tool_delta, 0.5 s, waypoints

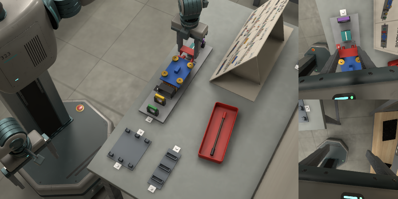R -419 1174 456, 0 100 0, -69 0 -72, 128. L 90 1234 960, 0 100 0, 85 0 -52, 59. Base. Camera 2198, -4 86 52, 100 5 0

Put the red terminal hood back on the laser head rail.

R500500500 L500500541500500500491 B500500500
